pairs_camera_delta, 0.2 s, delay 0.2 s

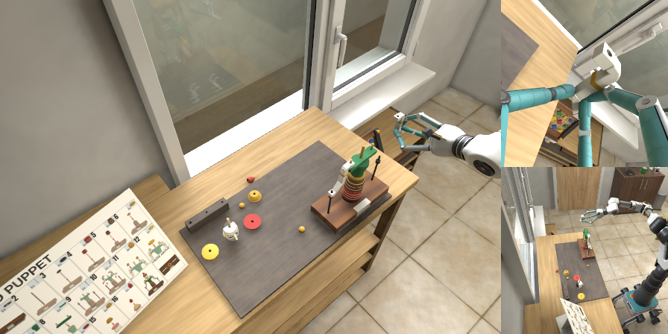R 445 -117 995, -30 -33 89, 76 -65 2, 5, tips 0 -19 198, 4 2 200, -3 2 200. Base. Camera 950, -7 -64 -76

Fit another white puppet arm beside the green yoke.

position x=+3 y=-1 z=+6 rotation rx=-0.2 ry=+0.0 rz=+0.1 grip=+16 thumb thumb_x=+0 thumb_y=+17 thumb_z=-5 index index_x=-26 index_y=-14 index_z=-14 middle middle_x=+25 middle_y=-15 middle_z=-14 | base forward=-9 left=+8 turn_left=+0.0
